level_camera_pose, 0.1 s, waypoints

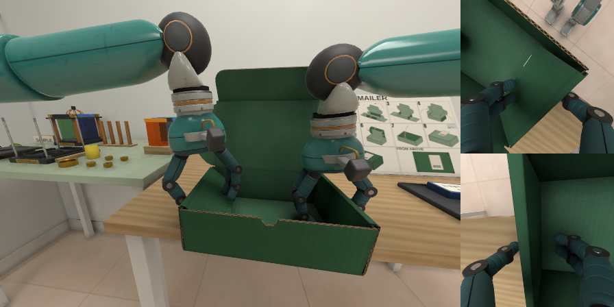R 182 182 242, 15 99 0, -98 15 13, 56, tips 0 -36 145, 12 36 147, -12 37 147. L -42 151 247, 9 100 2, -90 9 -43, 64, tips 0 39 146, 12 -42 147, -12 -41 146. Base. Head 7 16. Camera 987, 0 27 96, 100 0 0
R546545310515599500402515513056t500500500i500500500m500500500 L490538312509600502410509457064t500500500i500500500m500500500 B500500500 E500500

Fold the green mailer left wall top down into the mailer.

R546549310517598499402517514069i500521502m500505501 L489539312504600501410504458062m500502500 E499499
